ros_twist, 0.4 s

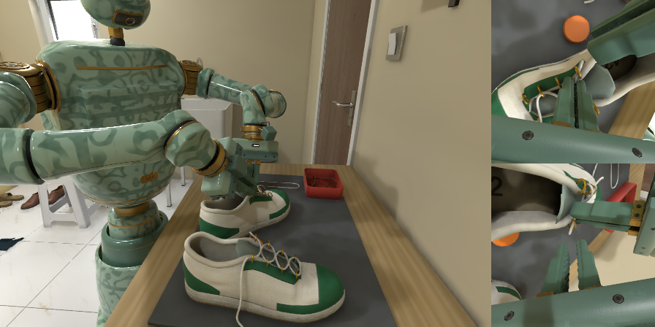R 547 17 144, 8 73 -68, -36 66 66, 11. L 519 63 110, 17 -30 -94, -72 -69 9, 1. Base. Camera 871 -385 406, -59 72 -37, 77 64 0

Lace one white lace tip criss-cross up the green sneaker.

right_twist: {linear: {x: 0.000, y: 0.000, z: 0.000}, angular: {x: 0.00, y: 0.00, z: 0.00}}
right_gripper: {position: 0.011}
left_twist: {linear: {x: 0.000, y: 0.000, z: 0.000}, angular: {x: 0.00, y: 0.00, z: 0.00}}
left_gripper: {position: 0.000}
cmd_vel: {linear: {x: 0.000, y: 0.000}, angular: {z: 0.000}}
